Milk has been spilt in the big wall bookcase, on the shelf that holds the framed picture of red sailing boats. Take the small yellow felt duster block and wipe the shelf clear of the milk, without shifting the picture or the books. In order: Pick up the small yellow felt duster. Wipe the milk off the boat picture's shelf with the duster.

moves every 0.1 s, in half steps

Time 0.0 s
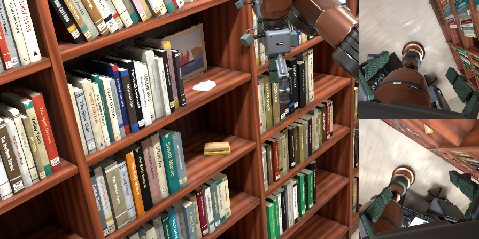C525 R560639673500600500501500600138e578589586 L550634558500600500501500600138e579583475

hold
R500502500e494512501 L502502500
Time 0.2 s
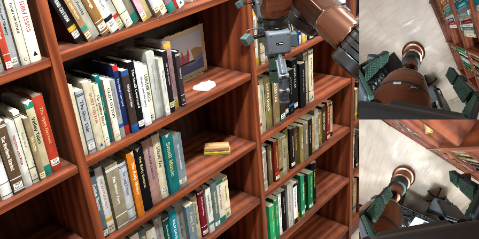C525 R560639673500600500501500600138e578589586 L550634558500600500501500600138e579583475

R500510500e480538502 L502510500e487524498
R500524500e468566504 L500524500e481546497
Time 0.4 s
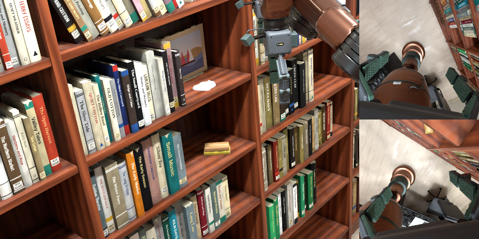C525 R560640673500600500501500600138e577591587 L550634558500600500501500600138e578584475

R500538500e462588505 L500538500e475566498
R500552498e463602507 L498552498e477576498
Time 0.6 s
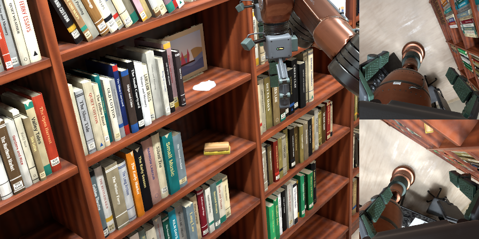C525 R560643673500600500501500600138e574597587 L550638558500600500501500600138e576589475

R500562498e463610509 L500562500e477582498
R502566500e467608508 L500566500e479582498
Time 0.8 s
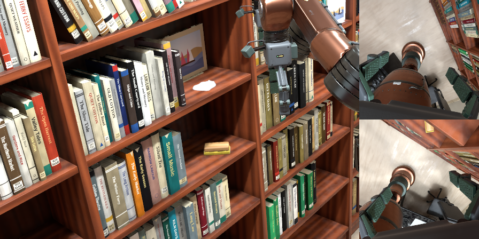C525 R559649672500600500501500600138e571606587 L550643558500600500501500600138e575595475

R502562500e473598509 L502562500e484578499
R500558500e477590510 L500558500e486574500
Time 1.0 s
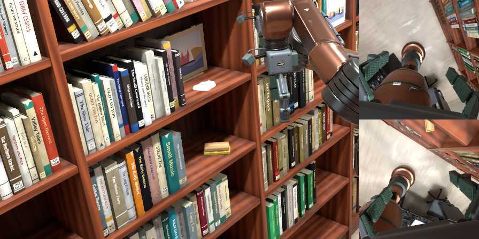C525 R560654672500600500501500600138e569614588 L550648558500600500501500600138e573602474

R500556500e481586509 L500556500e488570500
R500554500e483580509 L500554500e490566502
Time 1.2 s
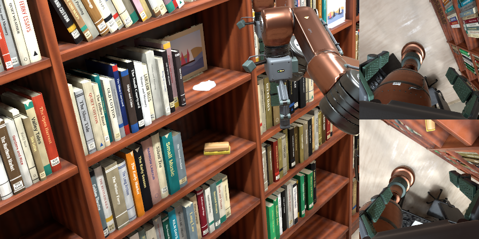C525 R559658672500600500501500600138e567622589 L550653558500600500501500600138e572608474

R502554500e483580509 L500554500e490566500
R502552500e485576509 L502552500e492564501
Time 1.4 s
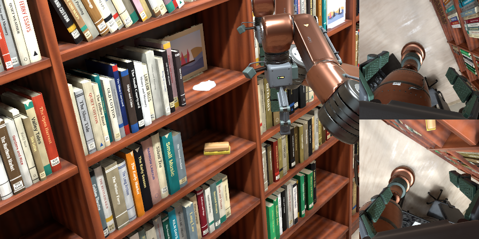C525 R559663672500600500501500600138e566628589 L549657558500600500501500600138e571613475

R500554500e486578511 L502554500e490566502
R500556500e486580511 L502556500e490566502
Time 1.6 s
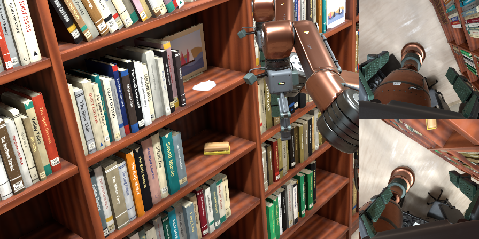C525 R560667672500600500501500600138e565634590 L550662558500600500501500600138e570618475

R500556500e484580511 L500556500e490568502
R500556500e486580511 L500556500e490566502
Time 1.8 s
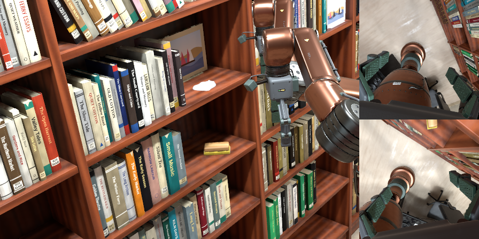C525 R559672672500600500501500600138e563641591 L550666558500600500501500600138e570624475

R500556500e486580511 L500556500e490568502
R502558500e485578509 L500558500e488570500
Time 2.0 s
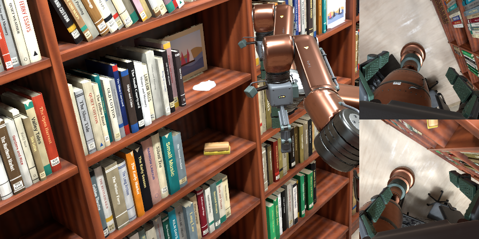C525 R559676672500600500501500600138e562647591 L549671558500600500501500600138e569629475

R502558500e489570506 L502556500e488568500
R502554500e492560503 L500554500e488566502
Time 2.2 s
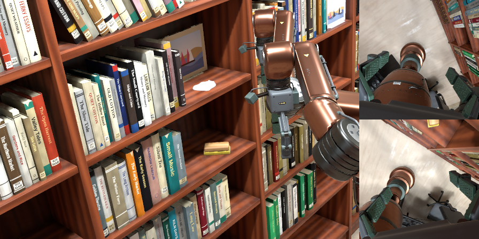C525 R559681673500600500501500600138e561654592 L549675558500600500501500600138e568635475

R500552500e494556503 L502552500e488566502
R502546500e496550503 L502546500e489564504
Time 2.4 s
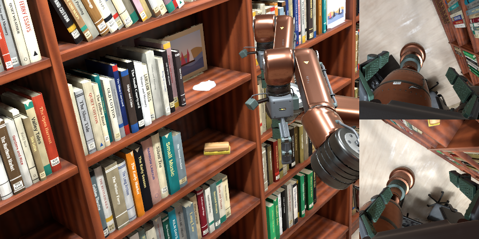C525 R559685672500600500501500600138e561658592 L550680558500600500501500600138e567640475

R502536500e496542503 L502536500e491556504
R502522500 L500524500e492540503
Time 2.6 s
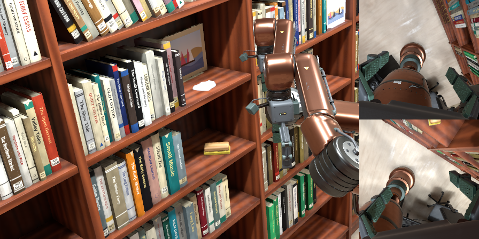C525 R559688672500600500501500600138e560662592 L550683558500600500501500600138e566645475

Le494522503
L502504500
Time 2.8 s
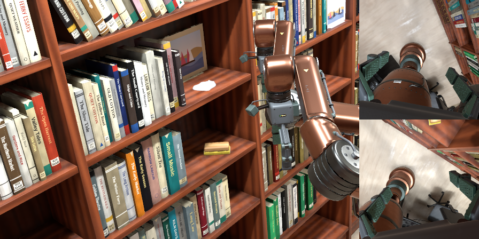C525 R560689672500600500501500600138e560663593 L549683558500600500501500600138e566647476

hold
hold
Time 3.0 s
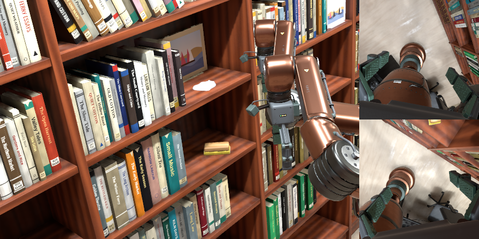C525 R560689673500600500501500600138e560663593 L550683558500600500501500600138e565648476

hold
hold
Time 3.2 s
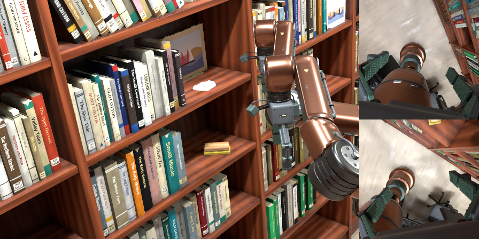C525 R560689673500600500501500600138e560664593 L550684558500600500501500600138e565648476

R489514506501502508495e505492493 L501500471e517486471
R478528512503504518486e511484484 L501500439e540470438
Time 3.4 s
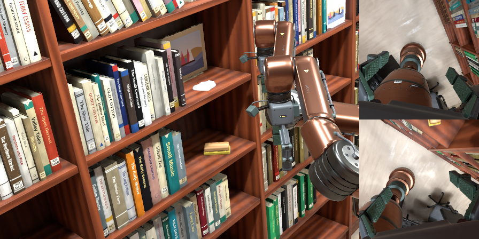C525 R559690673498600500502500600137e560663593 L550684557500600500501500600138e566647475

R463546521503508530500e516476477 L500498398e562458404
R454558525505510540481e519470472 L500498372e567474384
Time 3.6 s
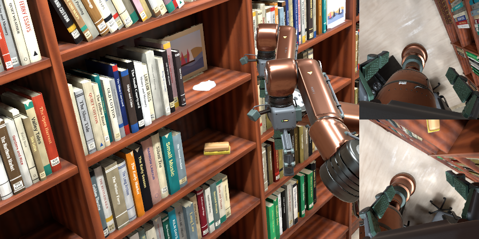C525 R556694675490599501504499600122e562662591 L549684548500600500501500600138e570644468

R446568528506512546500e522466474 L499498358e564496379
R443572533506512548487e515480479 L500500354
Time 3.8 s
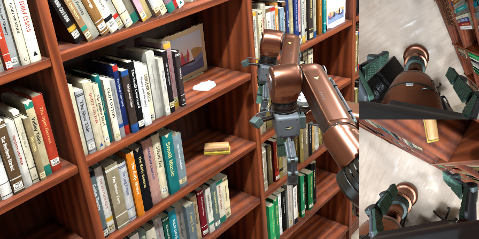C525 R551700677478597503507499600114e563659589 L549683537499600501501499600138e576643458

R443574535508512547500e502506489 L498500354
R446574538508514547484e488530500 L500500352
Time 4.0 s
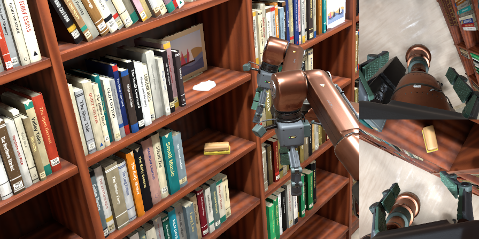C525 R546706680465594505510498599103e564658588 L549683525500600501502499600138e580645448

R449576542508514547500e479546508 L498500354
R449578546506512548489 L499500356
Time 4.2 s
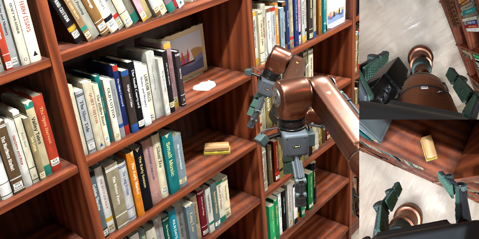C525 R542712683454588508514498599095e562661589 L549684513500600501501499600138e586647439

R448580552506512548500 L501500378
R447582556508512547493 L501500404
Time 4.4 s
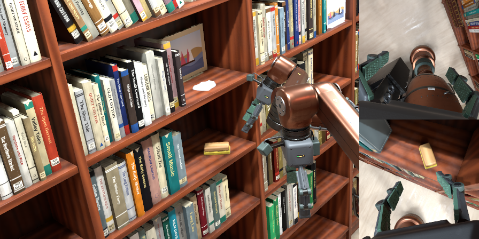C525 R537718687443581511517499598088e560665591 L549684502500600501501499600138e591650432

R444580561508512547500 L500500443
R442578563508510547500 L499500472
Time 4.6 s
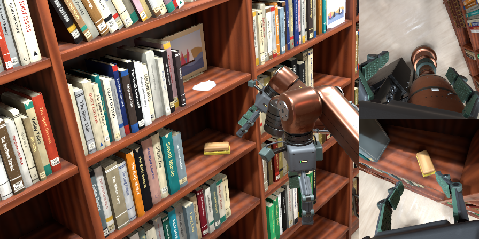C525 R533725692434573515521499598085e557671594 L549684498500600501501499600138e594651429

R447566556507508541500
R457552546506506532500
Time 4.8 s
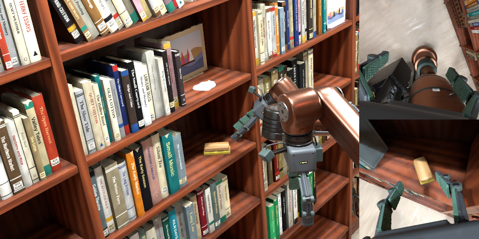C525 R528730697426565517522500597085e555677598 L549684497500600500501500600138e595652428

R475530529504506520500
R486514515
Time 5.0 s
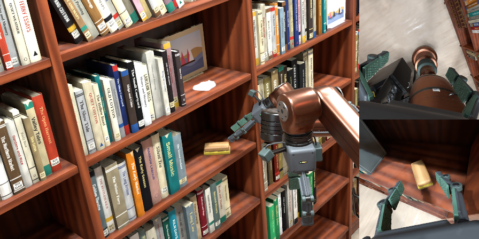C525 R526733699423561519524500597085e554680601 L549684497500600500501500600138e595651428

hold
hold
